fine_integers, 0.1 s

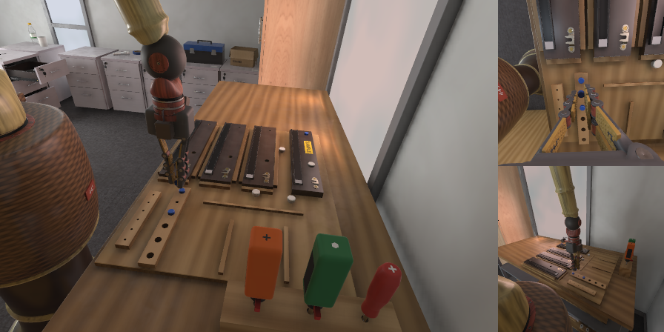R 434 -63 89, 0 0 -100, 96 -28 0, 13. Base. Camera 494 -615 487, 18 81 -55, 98 -17 6
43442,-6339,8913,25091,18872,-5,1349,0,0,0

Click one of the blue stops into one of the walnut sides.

44781,-863,9549,25120,18906,6,682,-3,2,-2
